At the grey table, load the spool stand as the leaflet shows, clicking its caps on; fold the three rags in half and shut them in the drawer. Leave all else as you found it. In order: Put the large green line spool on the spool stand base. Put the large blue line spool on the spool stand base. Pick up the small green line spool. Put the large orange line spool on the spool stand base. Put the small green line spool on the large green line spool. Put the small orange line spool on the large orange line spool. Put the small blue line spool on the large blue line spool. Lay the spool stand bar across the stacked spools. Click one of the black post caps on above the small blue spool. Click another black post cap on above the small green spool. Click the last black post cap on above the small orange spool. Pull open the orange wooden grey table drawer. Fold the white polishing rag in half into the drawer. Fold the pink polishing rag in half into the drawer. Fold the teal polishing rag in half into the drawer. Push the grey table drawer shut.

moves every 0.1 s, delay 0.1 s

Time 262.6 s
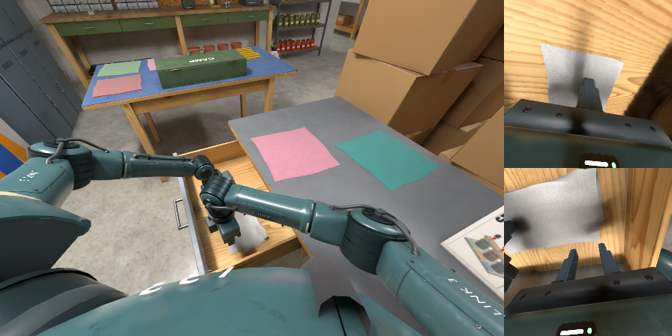C546 R483641313501600500544499410039e551577284 L481656358532594514586465536000e411565314 E518546

R499504500501505502500
hold
R500500500
hold
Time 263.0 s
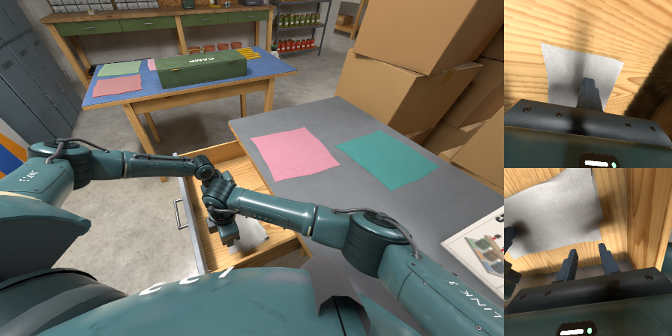C546 R483642313499600501540501408039e552578283 L481656358532594514586466536000e411565314 E518546

R500501500
R502505500
R503510500499500499500
R504515500
R503517500
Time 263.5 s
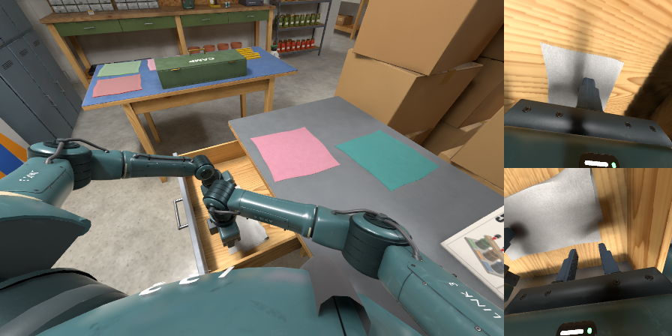C546 R484644313500600500539500408039e552578283 L481656358532594514586466536000e411565314 E518546

R503518500
R502518500
R500516500
R500513500
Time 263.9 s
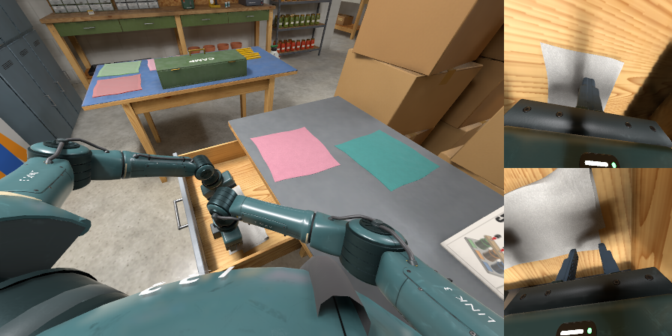C546 R485651313500600500539500408039e551581281 L481656358532594514586466536000e411565314 E518546

R500508500
hold
hold
hold
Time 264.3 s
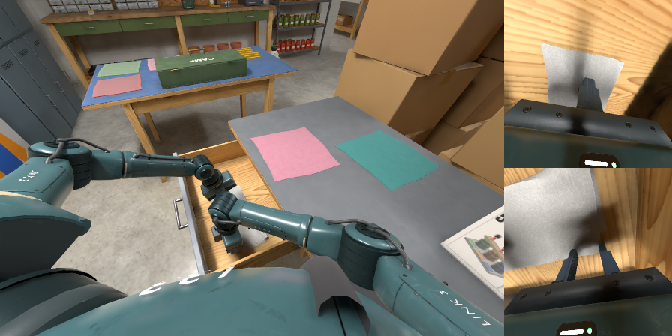C546 R485655313500600500539500408039e550582280 L481656358532594514586465536000e411565314 E518546

hold
hold
R500500501
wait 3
R500501500
R500503500
R500504500
R499504500
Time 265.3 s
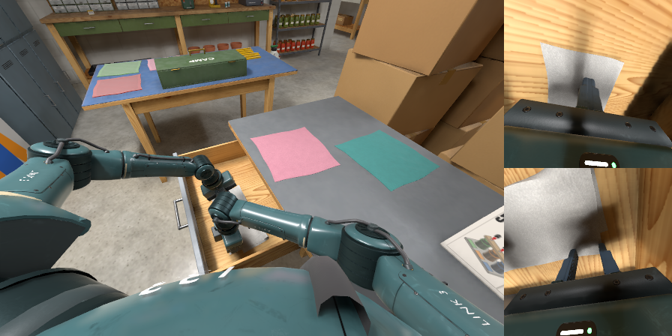C546 R485655313500600500539500408039e550582280 L481656358532594514586465536000e411565314 E518546

R500504500
R500504500
hold
hold
R500503500500501500496
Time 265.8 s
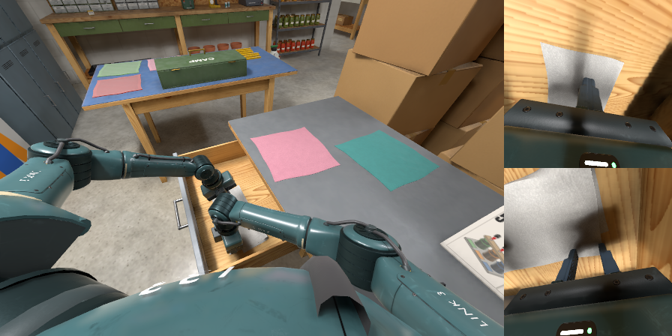C546 R485656313500600500540500408039e549583280 L481656358532594514586466536000e411565314 E518546

hold
hold
hold
R500503500500500500494
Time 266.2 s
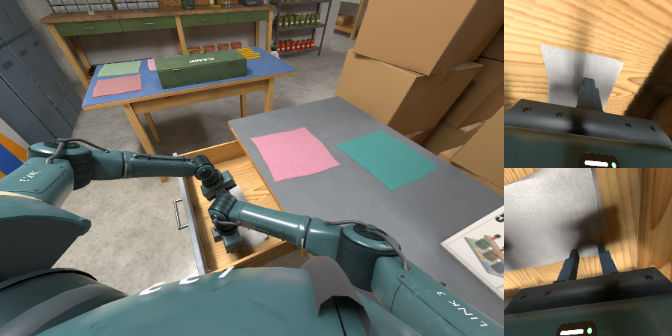C546 R484656313500600500539500408036e549583280 L481656358532594514586465536000e411565314 E518546

hold
hold
hold
R501503500499500500495
hold
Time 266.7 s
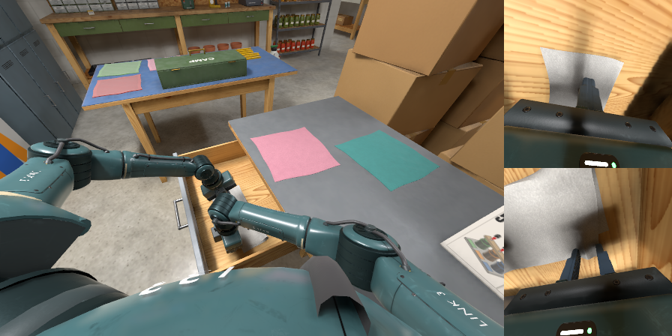C546 R484656313500600500539500408026e549583280 L481656358532594514586466536000e411565314 E518546

R501503499500500500500
hold
hold
hold
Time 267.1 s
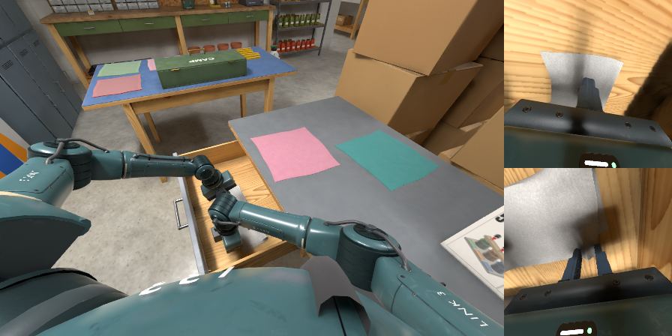C546 R484656313500600500539500408025e549583280 L481656358532594514587466536000e411565314 E518546

R501503500499500500495
hold
hold
hold
R501503499500500500494
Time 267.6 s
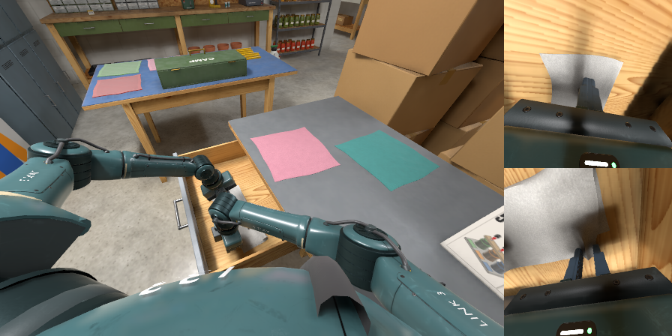C546 R484656314500600500539500408020e549583280 L481656358532594514587466536000e411565314 E518546

hold
hold
hold
R501503499499500499496
hold
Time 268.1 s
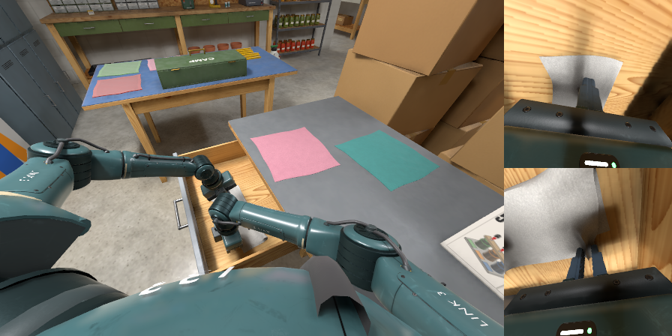C546 R484656314500600500539501408014e549583280 L481656358532594514587466536000e411565314 E518546

hold
hold
R501503499500501500496
hold
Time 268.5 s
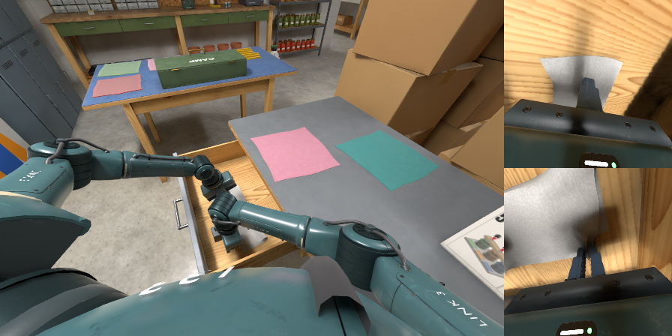C546 R484656314501600500539500408007e549582280 L481656358532594514587466536000e411565314 E518546

R501503498499500500503
L498502501500500500500
R501503498499500500495
hold
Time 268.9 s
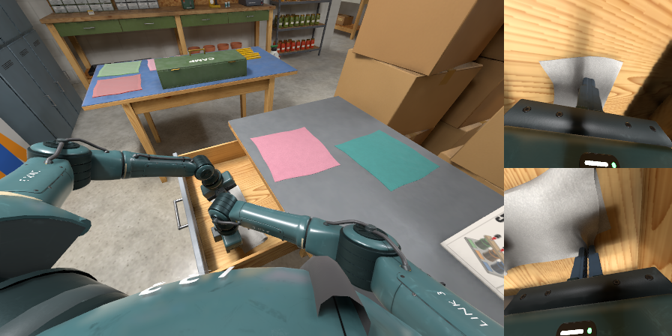C546 R484656314500600500539500408005e549583280 L481656358532594513586465536000e411565314 E518546

hold
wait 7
R501497500
R502490501
R502485503
